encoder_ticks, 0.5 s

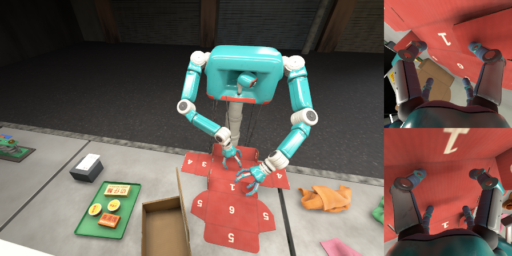R joints 43 14 -62 76 56 -64 13, 408 19 811, 0 39 -92, 69 67 29, 101, tips 0 -58 123, 57 0 123, 0 57 123, -57 0 123. L joints 48 22 -55 54 89 -39 -50, 580 69 845, 30 -64 -71, -31 63 -71, 99, tips 0 56 123, 57 0 123, 0 -57 123, -57 0 123. Torso joints 553. Base. Camera 1132 -62 1619, -76 -18 -62, -23 97 -1
2540,2213,1343,2917,2687,1316,2190,101,0,-58,123,57,0,123,0,57,123,-57,0,123,2595,2301,1423,2658,3059,1604,1482,99,0,56,123,57,0,123,0,-57,123,-57,0,123,553,0,0,2048

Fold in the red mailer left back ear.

2532,2210,1344,2904,2689,1334,2175,101,0,-58,124,56,0,123,0,56,124,-56,0,123,2602,2372,1409,2742,3068,1592,1530,100,0,56,122,57,0,123,0,-56,123,-57,0,123,552,0,0,2048
